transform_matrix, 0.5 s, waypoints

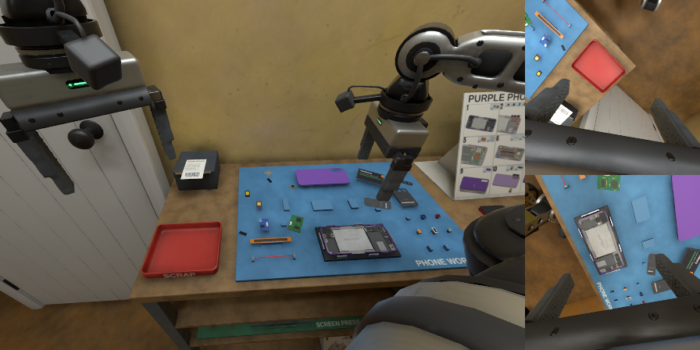R 263 -418 207, 2 -1 -100, 79 -61 2, 110. L 402 -32 306, 0 0 -100, 0 100 0, 110. Base. Head -35 39. Camera 110 -49 478, 63 -44 -64, -57 -82 0
right matrix: 0.608 0.793 0.022 0.263 0.794 -0.608 -0.011 -0.418 0.005 0.024 -1.000 0.207; gripper: 0.110
left matrix: -1.000 0.000 0.000 0.402 0.000 1.000 -0.001 -0.032 0.000 -0.001 -1.000 0.306; gripper: 0.110
base: 0.000 0.000 0.000
head: -0.611 0.689

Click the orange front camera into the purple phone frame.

right matrix: 0.949 0.314 0.004 0.257 0.314 -0.949 -0.004 -0.423 0.003 0.005 -1.000 0.157
left matrix: -1.000 0.000 0.000 0.402 0.000 1.000 0.000 -0.032 0.000 0.000 -1.000 0.306
head: -0.609 0.689
